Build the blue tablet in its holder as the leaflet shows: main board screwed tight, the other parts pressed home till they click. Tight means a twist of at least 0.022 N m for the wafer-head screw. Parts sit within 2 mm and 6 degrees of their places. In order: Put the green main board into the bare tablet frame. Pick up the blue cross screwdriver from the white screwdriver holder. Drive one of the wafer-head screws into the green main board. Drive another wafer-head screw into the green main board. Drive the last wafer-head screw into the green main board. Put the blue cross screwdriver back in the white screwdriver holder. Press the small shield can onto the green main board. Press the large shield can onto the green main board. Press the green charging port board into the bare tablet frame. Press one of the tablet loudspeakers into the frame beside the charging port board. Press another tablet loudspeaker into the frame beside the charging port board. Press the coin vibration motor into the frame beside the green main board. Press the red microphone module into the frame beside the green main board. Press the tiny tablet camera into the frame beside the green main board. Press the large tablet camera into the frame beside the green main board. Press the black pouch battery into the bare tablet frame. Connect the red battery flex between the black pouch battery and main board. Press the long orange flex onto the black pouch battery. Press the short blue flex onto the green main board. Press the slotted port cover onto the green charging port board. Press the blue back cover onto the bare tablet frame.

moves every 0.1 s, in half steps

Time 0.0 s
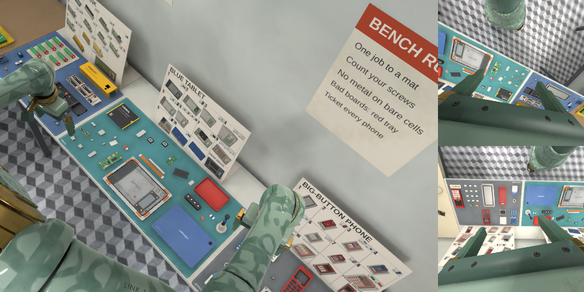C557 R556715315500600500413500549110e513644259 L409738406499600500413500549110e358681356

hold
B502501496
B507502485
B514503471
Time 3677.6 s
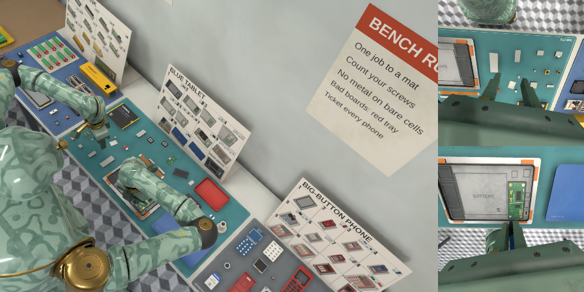C557 R470803374500600500591500460011e525741327 L431799431500600500441500580043e362738453

R501498498500386500500e497528492
R503498499500386500500
R503500499500386500500
R502500501500384500500
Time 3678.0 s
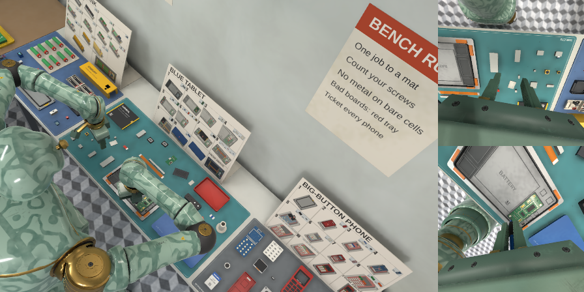C557 R471803374500600500591500541011e524747325 L431799431500600500441500580043e362738453

R500500500500386500500
R500500500500398500500
R500500500500412500500
R500500500500432500500e493520497
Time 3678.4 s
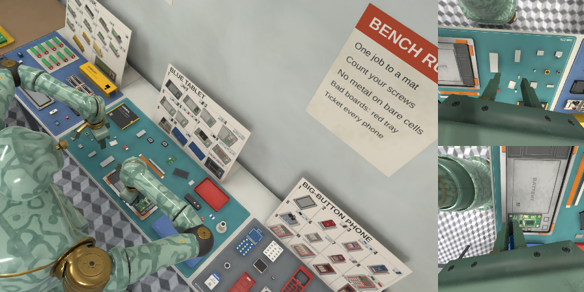C557 R471803375500600500543500590011e523751324 L431799431500600500441500580043e362738453

R499498502500452500500
R500500500500474500500
R500502500
R498504499
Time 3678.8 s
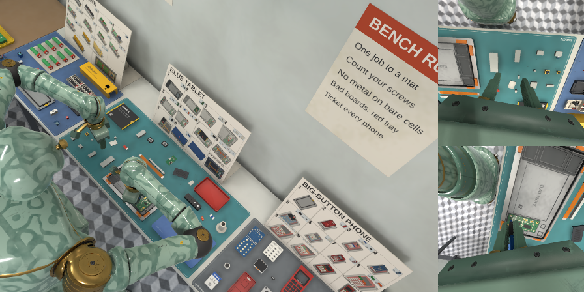C557 R471803375500600500528500596011e523753324 L431799431500600500441500580043e362738453

R498504499
hold
R498504499500500500500
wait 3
R498502499
R496500498
hold
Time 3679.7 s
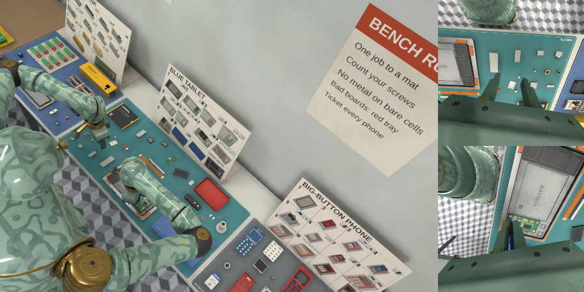C557 R471803375500600500527500596011e523753324 L431800431500600500441500580043e362738453

R499502497
hold
hold
R500502500500500500500
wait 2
R498504499500546500500
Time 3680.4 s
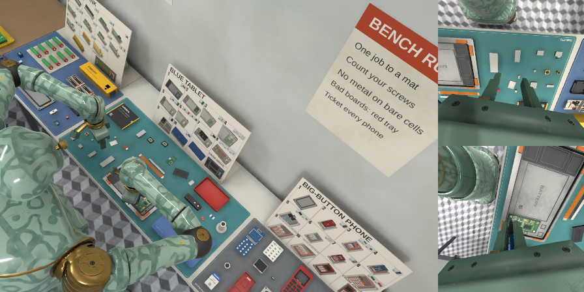C557 R471803375500600500527500596011e523753324 L431799431500600500441500580043e362738453

R499504497500594500500
R498504499500614500500
R498504499500616500500e505484504
R498504499500618500500
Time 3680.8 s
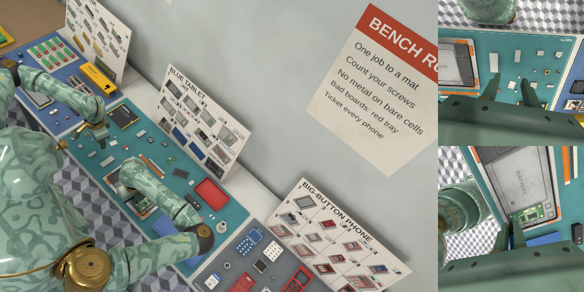C557 R471803375500600500579500562011e524749325 L431799431500600500441500580043e362738453

R498504499500618500500
R500504500500618500500
R500504500500616500500
R500504500500616500500e503484503
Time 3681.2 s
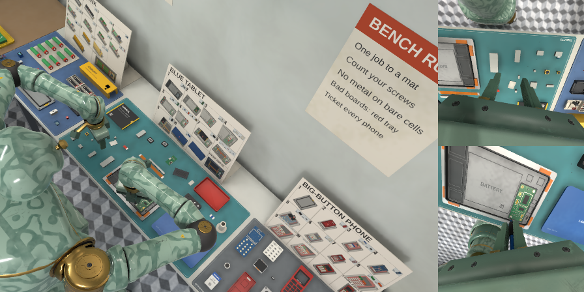C557 R470803375499600500598501482011e525744326 L431799431500600500441500580043e362738453

R500504500500618500500
R501504498500618500500
R500504500498616499500
R500504500498616499500
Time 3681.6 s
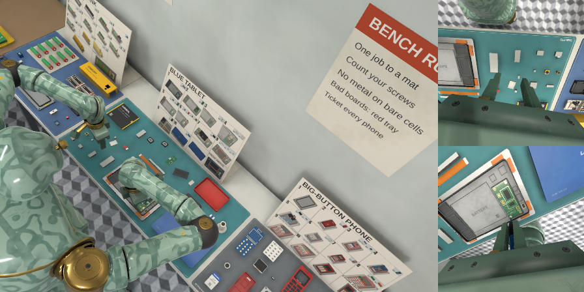C557 R470803375499600501543501410011e525739327 L431799431500600500441500580043e362738453

R500504500498618499500e499484508
R501504498500618500500
R501504498500618500500
R500504500498616499500
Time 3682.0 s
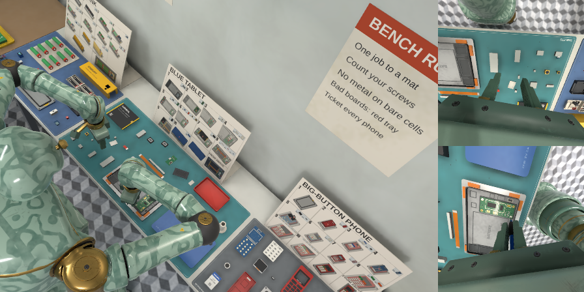C557 R470803375499600501471501404011e525735329 L431799431500600500441500580043e362738453

R500504500497616501500
R501504498499618502500
R501504498500618500500
R500504500498616499500e496486509
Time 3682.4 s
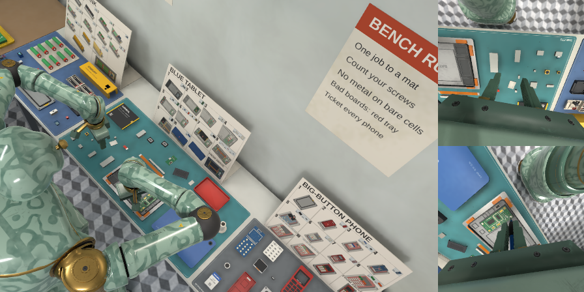C557 R470803375500600501405500468011e525730330 L431799431500600500441500580043e362738453

R501504498497616501500
R501504498499618502500
R502504496501618503500
R499504497500618500500
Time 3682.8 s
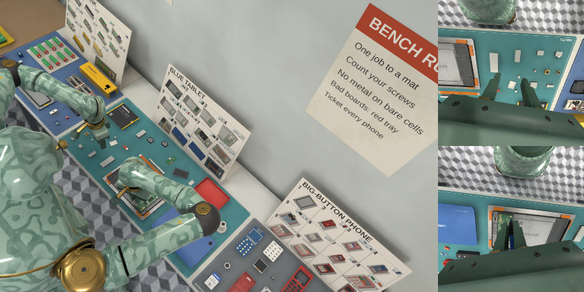C557 R471803375500600501413499549011e524726331 L431799431500600500441500580043e362738453

R499504497500616500500
R499504497499616502500
R499504497499610502500e498488504
R499504497499570502500
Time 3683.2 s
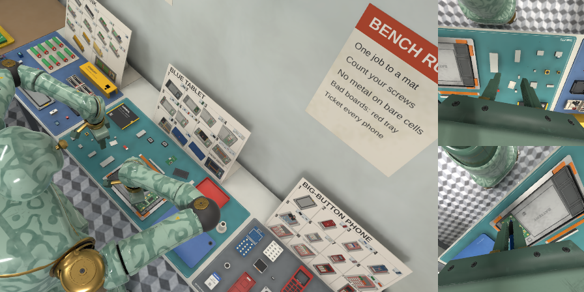C557 R471803375500600501468499595011e523721333 L431799431500600500441500580043e362738453

R498504499500528500500
hold
hold
R498498499
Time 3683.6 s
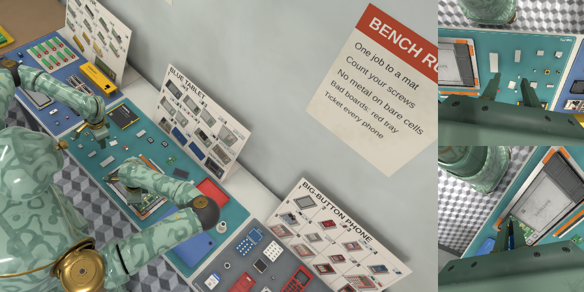C557 R471803375501600500489500599011e523720333 L431799431500600500441500580043e362738453

R500494500499492502500
R500494500500454500500
R500496500500412500500
R498498499500390500500
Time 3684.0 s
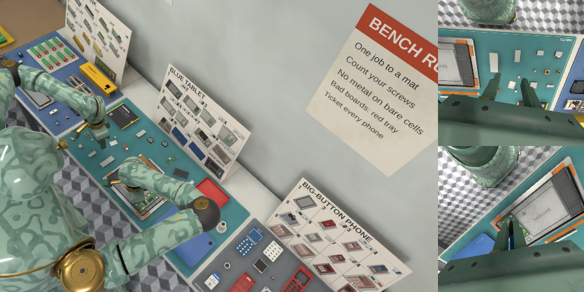C557 R471803375500600500458500591011e524722333 L431799431500600500441500580043e362738453

R498500499500386500500
R498500499500386500500
R498500499500386500500e503528493
R498500499501386498500
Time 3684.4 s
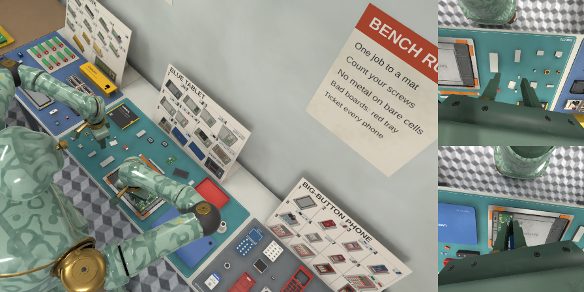C557 R470803375499600500405499530011e525726331 L431799431500600500441500580043e362738453

R498500499501386498500
R498500499501386498500
R498498499500386500500
R499500497500386500500
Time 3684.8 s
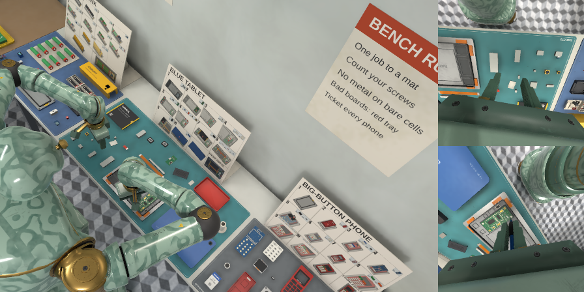C557 R470803375500600500414500449011e525731330 L431799431500600500441500580043e362738453

R501500498500386500500e501528492
R499500497501386498500
R499500497501386498500
R499498497501384498500
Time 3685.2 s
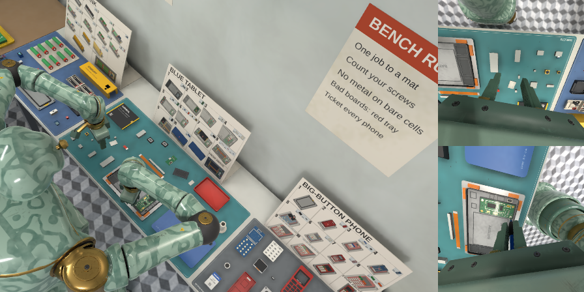C557 R470803375500600501469500405011e525736328 L431799431500600500441500580043e362738453

R501500498500384500500
R500500500500386500500e499528491
R501500498500386500500
R501498498501386498500
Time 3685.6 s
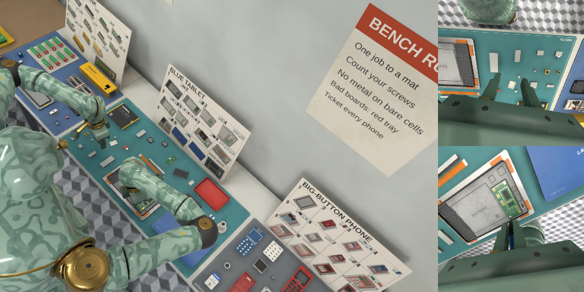C557 R470803375499600500550500414011e525741327 L431799431500600500441500580043e362738453

R501498498501386498500
R501500498500384500500
R500500500500384500500
R500500500500386500500e495530491
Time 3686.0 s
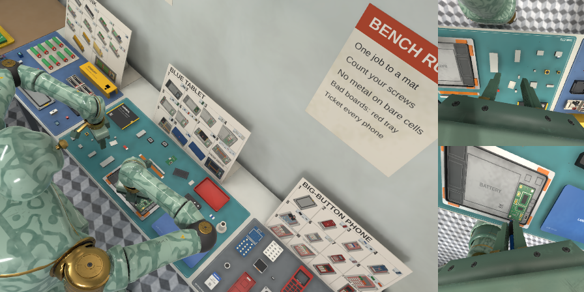C557 R470803374500600500600500490011e525745326 L431799431500600500441500580043e362738453

R502500501500386500500
R503500499500386500500
R500500500501388498500
R498500499501398498500
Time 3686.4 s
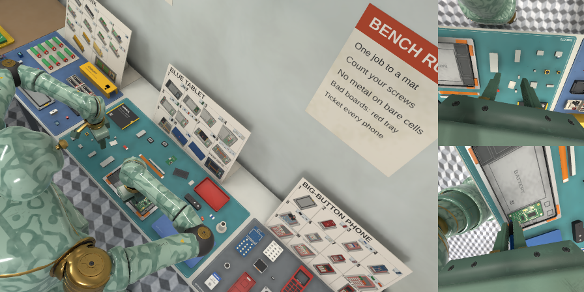C557 R471803374500600500575500567011e523751324 L431799431500600500441500580043e362738453

R500498500500410500500
R500498500500430500500e493520495
R500500500500452500500
R498502499500476500500
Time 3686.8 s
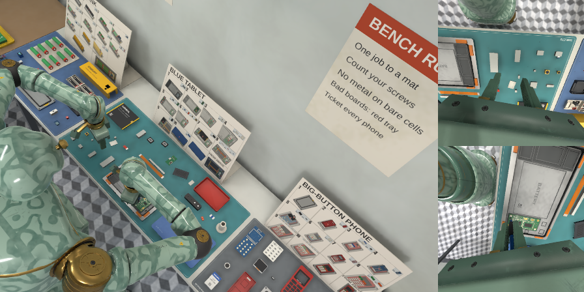C557 R471803375500600501531500595011e522754323 L431799431500600500441500580043e362738453

R500502500500492500500
R500504500
R501504498500500500500
hold
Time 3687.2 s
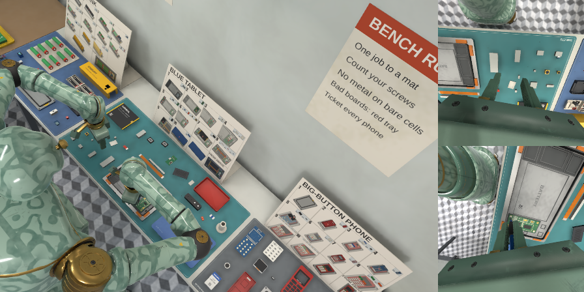C557 R471803375500600501527499596011e522755323 L431799431500600500441500580043e362738453

hold
hold
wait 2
R498504499498546499500
R498504499498594499500
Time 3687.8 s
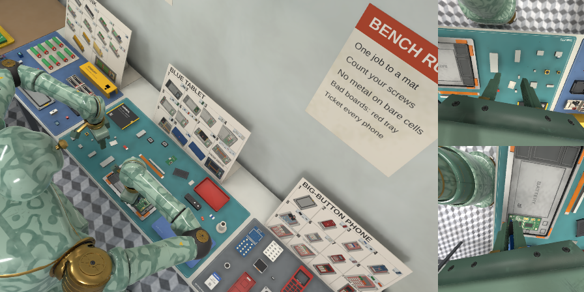C557 R471803375500600500547500588011e522754323 L431799431500600500441500580043e362738453

R499504497500614500500
R498504499500616500500e506484502
R498504499500618500500
R500504500500618500500
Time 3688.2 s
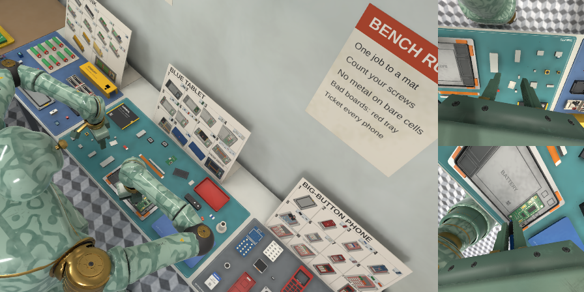C557 R470803374500600500597500524011e523749325 L431799431500600500441500580043e362738453

R500504500500616500500
R500504500500616500500
R500504500501618498500e504484506
R500504500501618498500
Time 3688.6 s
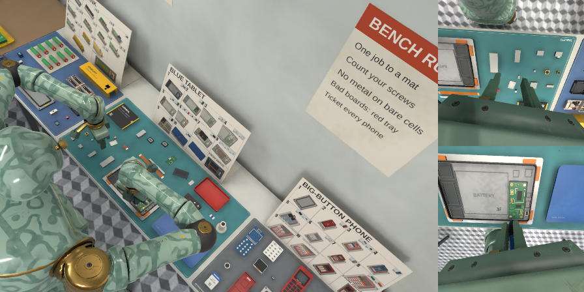C557 R470803374499600500588501452011e525745326 L431799431500600500441500580043e362738453

R502504501500618500500
R500504500500616500500
R502504501498616499500
R502504501498616499500
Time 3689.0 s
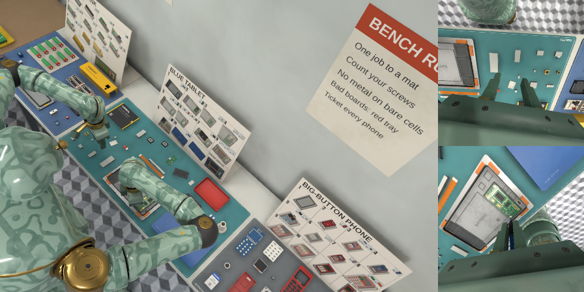C557 R470803375499600500513500401011e525740327 L431799431500600500441500580043e362738453

R502504501498618499500e499484508
R500504500499618497500
R501504498501618498500
R503504499500616500500
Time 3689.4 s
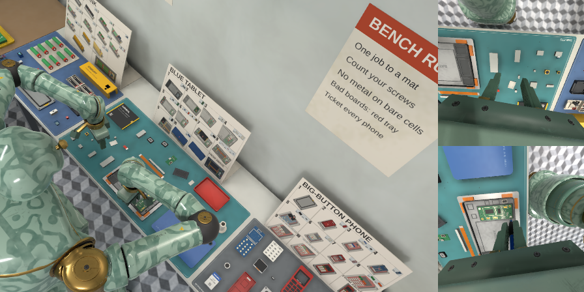C557 R470803375500600501442501418011e525735329 L431799431500600500441500580043e362738453

R503504499499616502500
R503504499497618501500
R501504498498618499500e497484507
R501504498498616499500
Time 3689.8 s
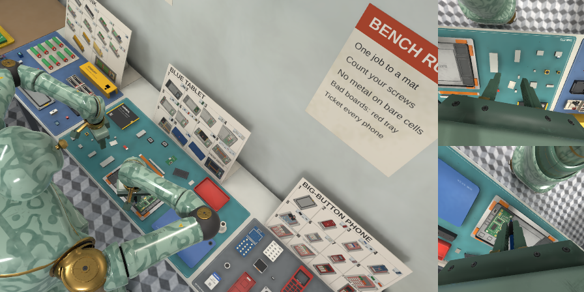C557 R470804375500600501400500499011e525731330 L431799431500600500441500580043e362738453

R502504496500616500500
R501504498500618500500
R501504498497618501500
R502504496499616502500
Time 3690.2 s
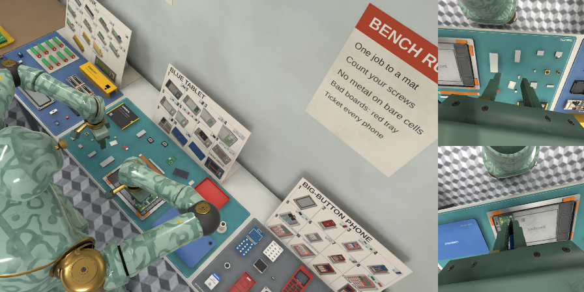C557 R471804375500600500433500574011e524726332 L431799431500600500441500580043e362738453

R499504497500616500500e498486506
R499504497500610500500
R501504498499570502500
R499504497500528500500
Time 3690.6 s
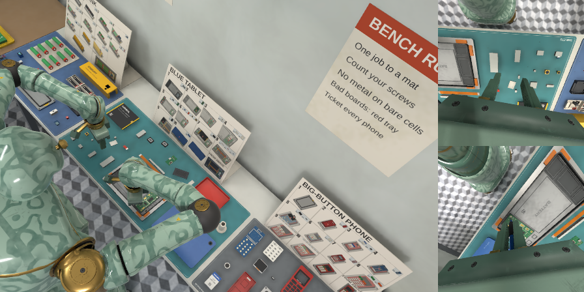C557 R471804375499600500488499599011e524722332 L431799431500600500441500580043e362738453

hold
hold
R498496499
R500492500499492502500
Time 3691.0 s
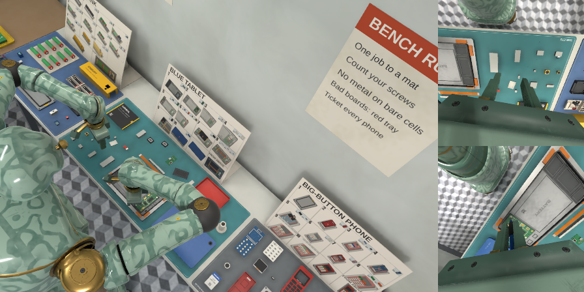C557 R471803375500600500489500599011e524722333 L431800431500600500441500580043e362738453

R497492501500454500500
R497496501500412500500
R497498501500392500500
R500498500500388500500
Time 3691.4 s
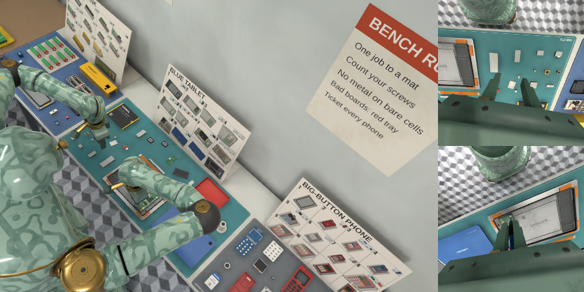C557 R470802375500600500433499574011e524724332 L431799431500600500441500580043e362738453

R500498500500386500500e502528494
R498500499500386500500
R498500499501388498500
R497500501501386498500
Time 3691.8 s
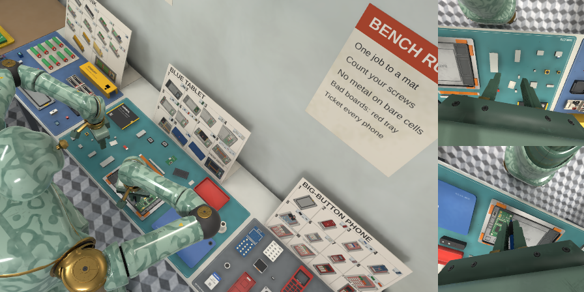C557 R470802375500600501400500501011e525729330 L431799431500600500441500580043e362738453

R498500499503386499500
R499500497504386502500
R500500496506388502500e508532477
R502500496505388504500
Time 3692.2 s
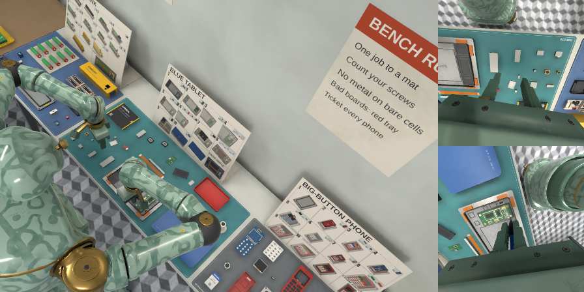C557 R470802375498600502425500434011e526734328 L431799431500600500441500580043e362738453

R501500498503386503500
R503500499502386505500
R502500501501386507500
R502498501501386507500e496528494
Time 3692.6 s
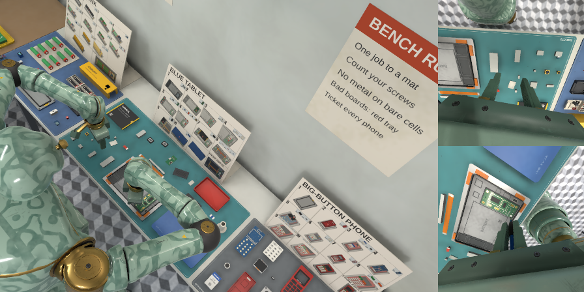C557 R471802375492600499508500400011e526740324 L431799431500600500441500580043e362738453

R502498501499386506500
R501500503498386506500
R498500506496386505500
R498500504496386505500
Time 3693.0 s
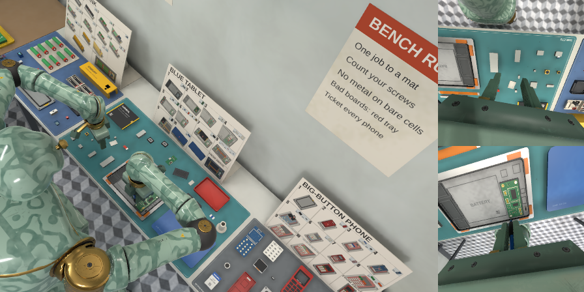C557 R471802376492599490579500439011e524744327 L431799431500600500441500580043e362738453

R497500503495386502500
R495500502496388500500e478518532
R495498502496388500500
R495500502496386500500
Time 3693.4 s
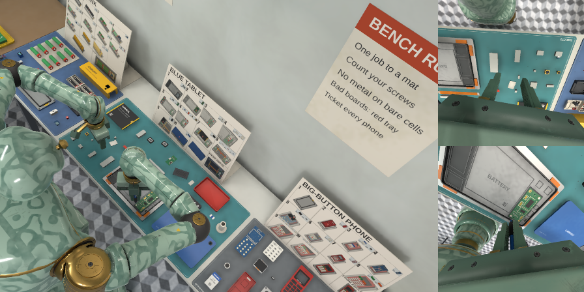C557 R470803376501599484600500507011e520747333 L431800431500600500441500580043e362738453

R494498499498386499500
R493500495501390498500e485528505
R495500496500398500500e489532495
R498500495500412500500
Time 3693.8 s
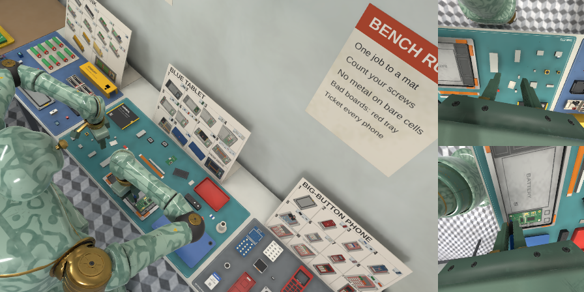C557 R469803376514599490558500581011e517752335 L431799431500600500441500580043e362738453

R499498497500434500500
R499500497500454500500
R499500497500474500500
hold
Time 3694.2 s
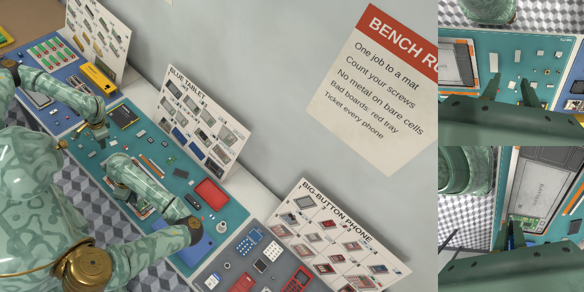C557 R469803375516599495532500595011e516756333 L431799431500600500441500580043e362738453

hold
hold
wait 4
R501500498
R500504500498500499500
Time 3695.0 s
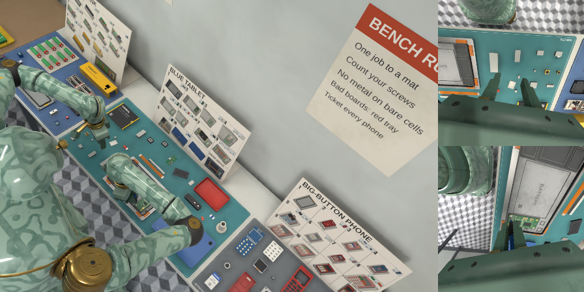C557 R469803375516599495532500595011e516756333 L431799431500600500441500580043e362738453

hold
R498502499
hold
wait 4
R501500498
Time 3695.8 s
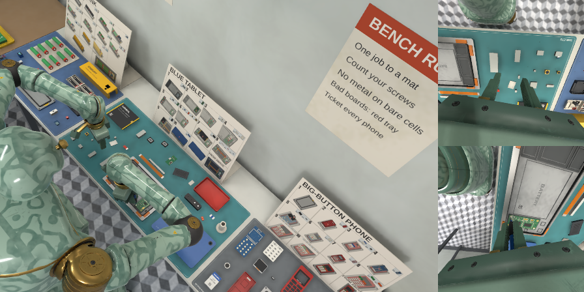C557 R469803375516599494532501595011e516756333 L431799431500600500441500580043e362738453

hold
R501500498
R500500500
hold
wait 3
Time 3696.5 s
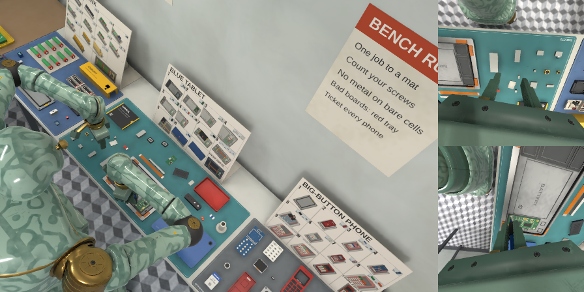C557 R469804375516599494532501595011e516756333 L431799431500600500441500580043e362738453

R501502498502508501500
R501504498502524501500
R500508500500536500500
R502508501498540499500
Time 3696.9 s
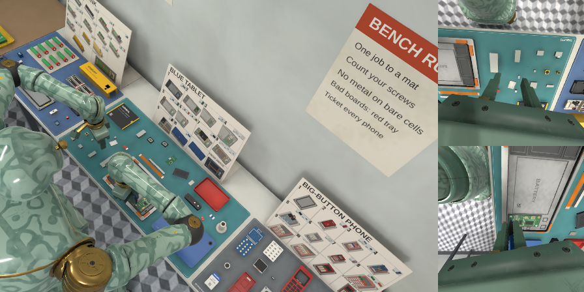C557 R469804376515599492549500587011e516755333 L431799431500600500441500580043e362738453

R502508501500540500500
R503506499502540501500
R502506501500540500500
R502508501500540500500
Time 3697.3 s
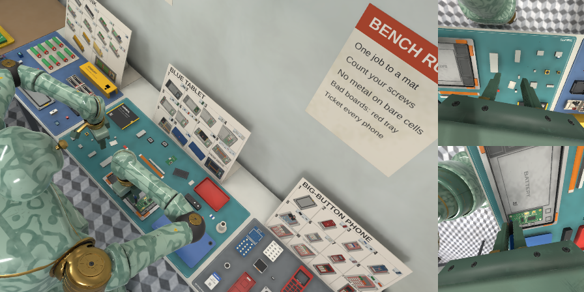C557 R469804376512599487571501570011e517752334 L431799431500600500441500580043e362738453

R500508500501540498500
R501506498503540499500
R502506501500540500500
R502506501500542500500
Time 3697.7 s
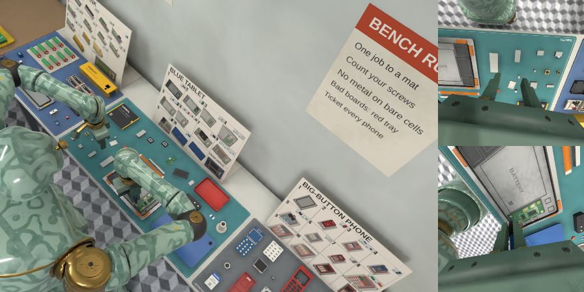C557 R470804376508598484588500547011e518749335 L431799431500600500441500580043e362738453

R503508499500542500500
R503508499502540501500
R503506499502532501500
hold
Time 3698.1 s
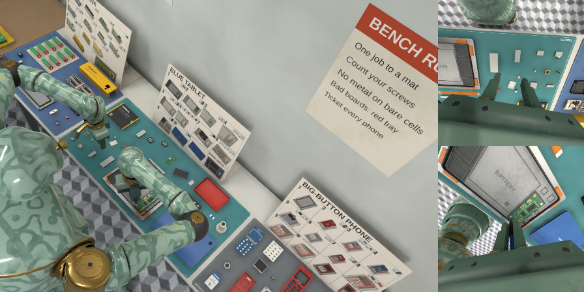C557 R470804376504599484597500524011e519747334 L431799431500600500441500580043e362738453

hold
hold
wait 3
R501508498500510500500
R503506499500524500500
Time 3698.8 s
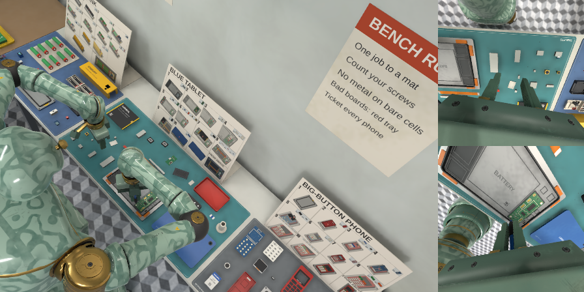C557 R470804376503599483598500521011e519747334 L431799431500600500441500580043e362738453

R503508499500536500500
R501508498501540498500
R501508498501540498500
R503508499500540500500
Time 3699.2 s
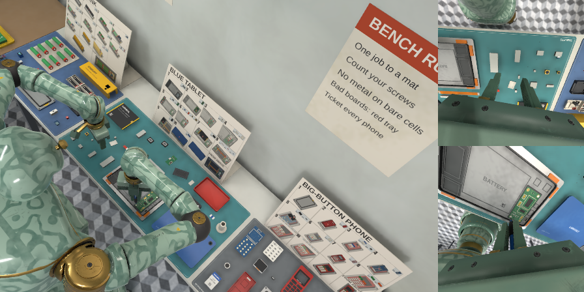C557 R470804376499599483600500495011e520746333 L431799431500600500441500580043e362738453

R503508499500536500500
R503508497500526500500
R501506498501516498500
R501506498500514500500
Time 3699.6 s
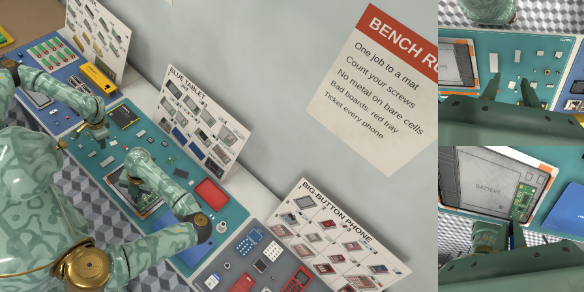C557 R471804376496599484597500475011e522745331 L431799431500600500441500580043e362738453

R501508498500514500500
R501508498500514500500
R502508496501520498500
R502508496501530498500
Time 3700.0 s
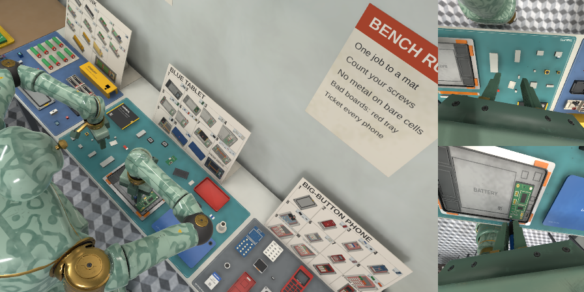C557 R471804376494599484594500467011e522744331 L431799431500600500441500580043e362738453

R503508497500538500500
R503508497500540500500
R503508497500540500500
R503508497498540499500
